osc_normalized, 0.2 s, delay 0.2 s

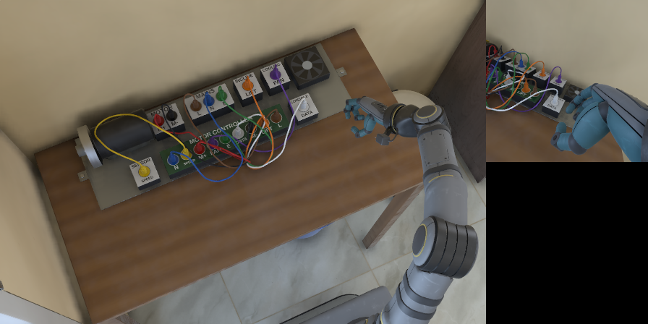R 519 -177 136, 7 49 -87, 100 -6 4, 11, tips 15 23 91, 14 56 92, 6 36 63. Base. Camera 90 265 1424, 32 -13 -94, -41 -91 -1

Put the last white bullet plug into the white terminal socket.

[-0.007, 0.000, 0.002, -0.010, 0.006, 0.002, 0.74, 0.000, 0.000, 0.000, 0.000, 0.000, 0.000, 0.000, 0.000, 0.000, 0.000, 0.000, 0.000]
